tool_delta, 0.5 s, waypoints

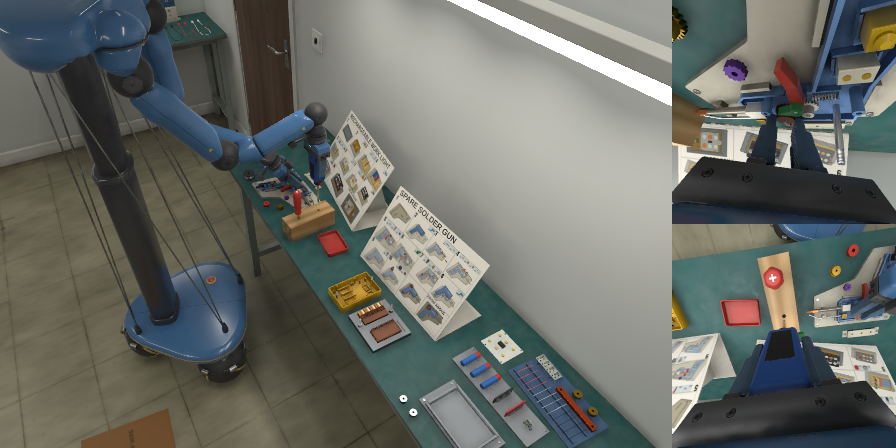R -56 1031 1392, 0 100 0, -55 0 83, 46. L -143 1242 1588, 64 76 6, -8 0 100, 22. Base. Camera 1289, 1 68 73, 100 -1 0

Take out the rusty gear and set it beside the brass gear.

R500500499500500500490 L491500489500500500494 B500500500
